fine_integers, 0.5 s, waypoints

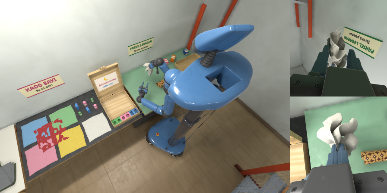R 549 51 1210, 58 0 -82, 0 -100 0, 3. L 474 155 1067, 67 -75 -3, 75 67 1, 41. Base. Camera -315 749 2323, 43 -33 -84, -54 -84 5
54926,5068,121012,-29932,82,-9509,298,47350,15505,106718,6771,14928,-6432,4125,0,0,0

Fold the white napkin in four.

54919,5068,121039,-29933,76,-9514,0,49269,13666,106204,7949,13170,-5013,4125,-2,-4,-2
